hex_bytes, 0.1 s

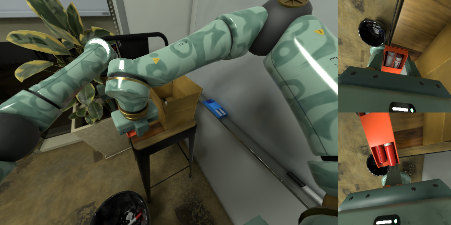R -99 309 234, -12 98 18, 84 0 54, 0. L -187 315 349, 10 98 -16, 84 0 54, 55. Base. Head -21 43. Camera 1202, 0 68 73, 100 0 0

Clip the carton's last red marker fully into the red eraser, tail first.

83E80180D7F98147FDFFF800800800800800800992800800800800800
